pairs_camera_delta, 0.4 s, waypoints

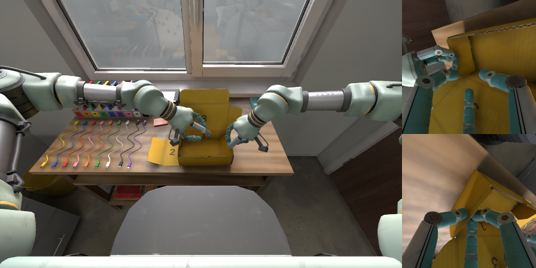R 120 35 591, -38 52 76, -93 -22 -30, 5, tips 0 -11 144, 8 9 141, -3 8 142. L 9 -5 553, 69 42 59, -67 67 31, 39, tips 0 29 147, 24 -14 147, -23 -13 147. Base. Head 0 49. Camera 537, 0 -65 -76

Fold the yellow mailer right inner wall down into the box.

R: position x=+1 y=+3 z=+3 rotation rx=-0.2 ry=+0.0 rz=+0.1 grip=+1 thumb thumb_x=+0 thumb_y=+18 thumb_z=-10 index index_x=-15 index_y=-12 index_z=-11 middle middle_x=+19 middle_y=-18 middle_z=-18 | L: position x=+33 y=+3 z=+1 rotation rx=+3.0 ry=-0.1 rz=+6.0 grip=-22 thumb thumb_x=+0 thumb_y=-12 thumb_z=+0 index index_x=-11 index_y=+6 index_z=+0 middle middle_x=+9 middle_y=+5 middle_z=+0 | base forward=+0 left=+0 turn_left=+0.0
